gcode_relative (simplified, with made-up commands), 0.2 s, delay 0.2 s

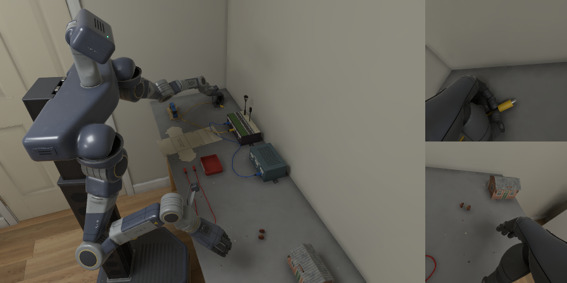R 378 -282 125, 3 27 -96, 90 -42 -9, 96, tips 15 -12 123, 21 106 124, 4 106 125, -13 107 122, -28 104 102. L 490 704 -5, 18 -18 -97, -69 -72 1, 0, tips 18 -36 105, 19 -53 107, 6 -44 71, -10 -40 64, -21 -39 57. Base. Camera 355 -824 1020, 4 76 -65, 100 -7 -1

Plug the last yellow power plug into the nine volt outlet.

T2 G91 G1 X0.0 Y0.0 Z0.0 A0.0 B0.0 C0.0 S0.5
T2 M100 (middle) 0.1 -0.1 -2.7
T2 M100 (ring) 0.1 0.1 -1.2
